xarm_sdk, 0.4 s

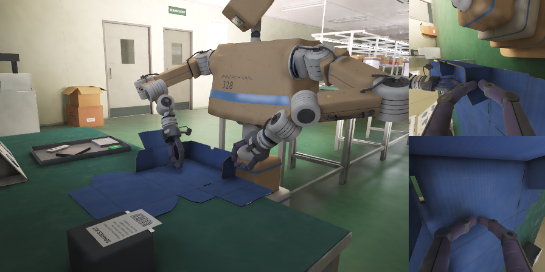R 357 -50 821, 12 52 -85, 10 84 53, 3, tips 0 -9 145, 0 11 147. L 274 148 867, -6 -78 -62, -4 63 -78, 1, tips 0 10 146, 0 -7 145. Base. Camera 950 749 1159, -65 -73 -23, -75 66 1
right.set_servo_cartesian([357.4, -49.6, 820.8, 147.9, 2.9, 171.1])
right.set_gripper_position(17)
right.move_thumb(0.0, -8.6, 145.3)
right.move_index(0.0, 10.6, 146.7)
left.set_servo_cartesian([273.6, 147.9, 866.7, -128.6, -4.0, 178.4])
left.set_gripper_position(4)
left.move_thumb(0.0, 10.3, 146.3)
left.move_index(0.0, -6.9, 145.1)
base.move(0.0, 0.0, 0.0)

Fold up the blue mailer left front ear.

right.set_servo_cartesian([356.1, -51.5, 813.8, 148.3, 2.8, 171.2])
right.set_gripper_position(152)
right.move_thumb(0.0, -28.9, 151.6)
right.move_index(0.0, 10.1, 147.0)
left.set_servo_cartesian([267.9, 99.0, 859.2, -132.4, -16.1, 173.2])
left.set_gripper_position(40)
left.move_thumb(0.0, 11.0, 146.0)
left.move_index(0.0, -12.4, 147.2)
base.move(-0.1, 0.0, 0.0)
